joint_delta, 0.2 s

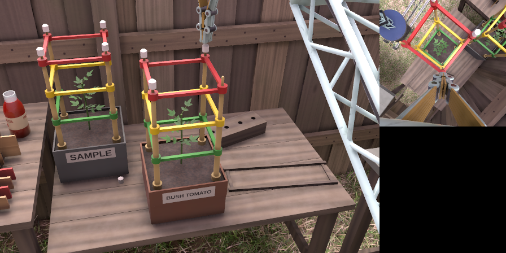R joints 56 53 45 0 82 -118, 596 -849 549, 0 0 -100, 88 -48 0, 0. Torso joints 166. Base. Camera 289 210 1000, 26 -77 -58, -95 -33 1

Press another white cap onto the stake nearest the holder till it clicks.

R500501507500492500500 B500500500
